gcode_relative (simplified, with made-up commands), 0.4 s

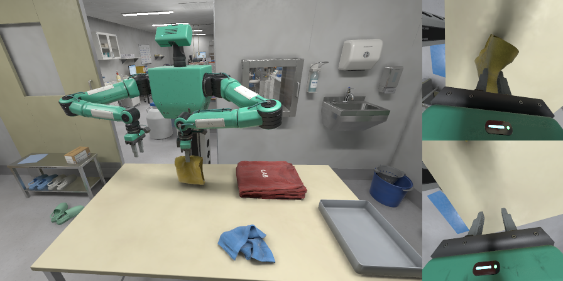R 384 -137 200, 0 1 -100, 100 4 0, 41. L 362 139 191, -11 -4 -99, 94 33 -12, 21. Base. Camera 1143 513 679, -87 -27 -42, -28 96 -4

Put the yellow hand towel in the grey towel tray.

T2 G91 G1 X5.3 Y7.4 Z39.8 A0.8 B-2.8 C-1.4 S18.0
